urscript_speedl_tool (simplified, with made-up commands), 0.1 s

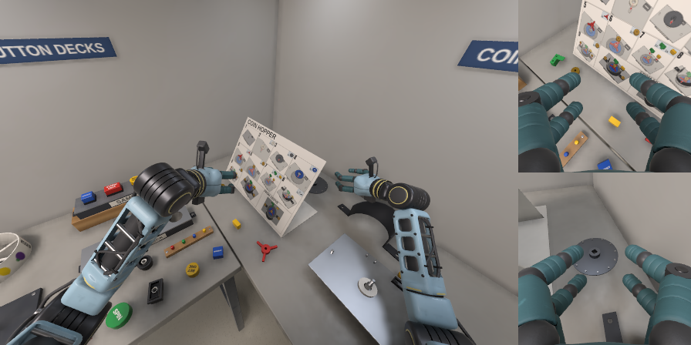R 316 432 506, -26 43 86, 95 -3 30, 42, tips 19 -29 131, 19 29 131, -19 29 131, -19 -29 131. L -111 334 388, 19 57 80, 97 0 -23, 49, tips 19 33 131, 19 -32 131, -19 -33 131, -19 34 131. Base. Camera 574, 0 63 78, 100 0 0

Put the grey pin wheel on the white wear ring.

right: speedl(in_tool([-0.010, -0.059, 0.224, -0.50, -0.14, 0.29]), a=5)
right: rq_move(160)
right: set_thumb([0.000, 0.000, 0.000])
right: set_index([0.000, 0.000, 0.000])
right: set_middle([0.000, 0.000, 0.000])
right: set_ring([0.000, 0.000, 0.000])
left: speedl(in_tool([-0.001, -0.004, 0.000, 0.00, 0.00, 0.00]), a=5)
left: rq_move(142)
left: set_thumb([0.000, 0.000, 0.000])
left: set_index([0.000, 0.000, 0.000])
left: set_middle([0.000, 0.000, 0.000])
left: set_ring([0.000, 0.000, 0.000])
set_base([0.000, 0.000, 0.00])
